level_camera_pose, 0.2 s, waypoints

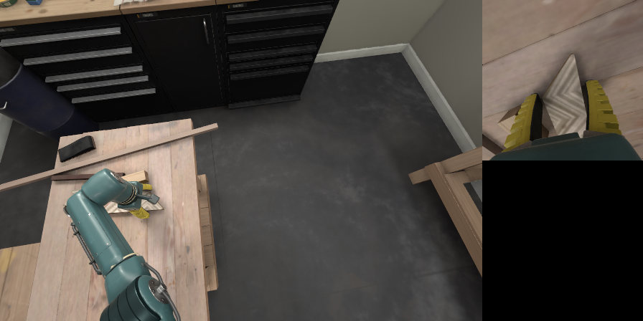R -338 722 122, 0 100 0, 7 0 -100, 74. Base. Camera 728, 0 93 36, 100 0 0
R415681280500600500507500400074 B500500500

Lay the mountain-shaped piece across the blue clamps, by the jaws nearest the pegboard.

R408680279500600500508500400074
